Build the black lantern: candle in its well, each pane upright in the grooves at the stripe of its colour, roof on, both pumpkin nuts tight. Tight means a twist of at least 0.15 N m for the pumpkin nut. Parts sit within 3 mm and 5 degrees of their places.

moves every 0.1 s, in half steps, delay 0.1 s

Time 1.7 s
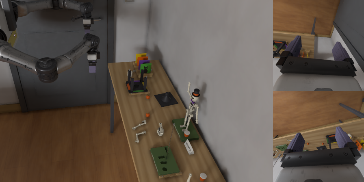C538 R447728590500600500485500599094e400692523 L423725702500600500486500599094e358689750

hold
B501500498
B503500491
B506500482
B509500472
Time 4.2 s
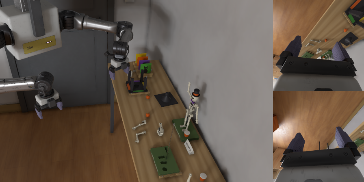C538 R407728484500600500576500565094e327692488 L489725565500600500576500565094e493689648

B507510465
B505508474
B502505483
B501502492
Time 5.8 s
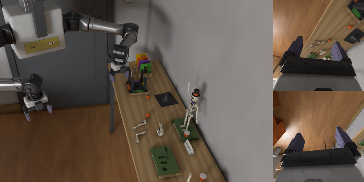C538 R397728480500600500582500557094e316692492 L490731569500600500582500557082e503692646

L521542619
L521542619
L521542619
L521542619
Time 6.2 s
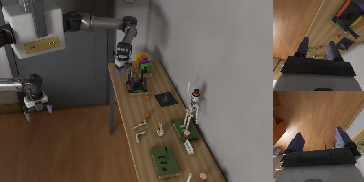C538 R397728480500600500582500557094e316692492 L495740594500600500582500557056e501692673

L521542619
L521542619
L521542619
L521540619
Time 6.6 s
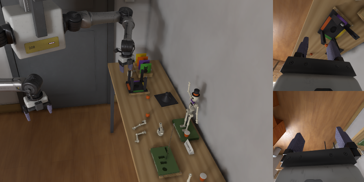C538 R397728480500600500582500557094e316692492 L499749620500600500582500557056e492686697

L521542619e446462577
L523546619e448466564
L522550615e453468554
L520556611e462474538
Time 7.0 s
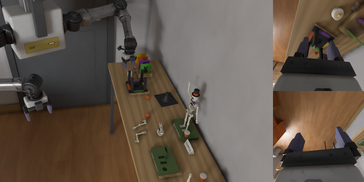C538 R397728480500600500582500557094e316693492 L504759646500600500582500557056e481678714

L517566594e479484520
L512572574e494496506
L508558542e506506494
L503542514e511512490
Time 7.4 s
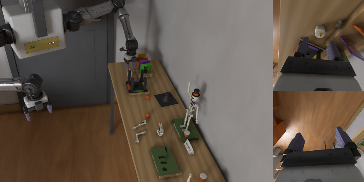C538 R397728480500600500582500557094e316692492 L507773664500600500582500557056e475674719

L500522500
hold
hold
hold
hold
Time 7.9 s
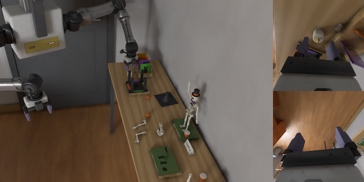C538 R397728480500600500582500557094e316692492 L507777665500600500582500557056e477676717

L500512500
L500528500
L499544498
L499552498
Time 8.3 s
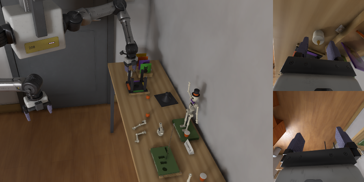C538 R397728480500600500582500557094e316692492 L507781665500600500582500557056e478677716

L500546500
L500530500500500500474
L501516502
L500506500
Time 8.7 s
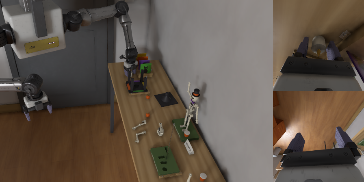C538 R397728480500600500582500557094e316692492 L507789665500600500582500557056e482680712

L500502500
hold
hold
hold
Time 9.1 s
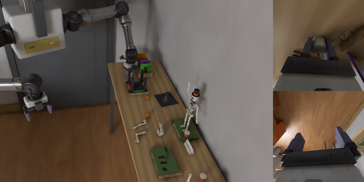C538 R397728480500600500582500557094e316692492 L507790665500600500582500557037e483681711

hold
L500482500
L501460497500500500490
L504428488500506500500
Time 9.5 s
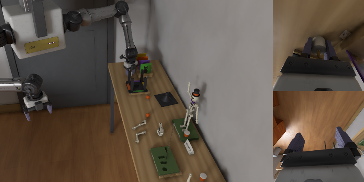C538 R397728480500600500582500557094e316692492 L507787665500600500582500557036e482680712

L508406474500512500500
L516400453500518500500
L522404434500524500500e501504497
L527414417500528500500e516518484
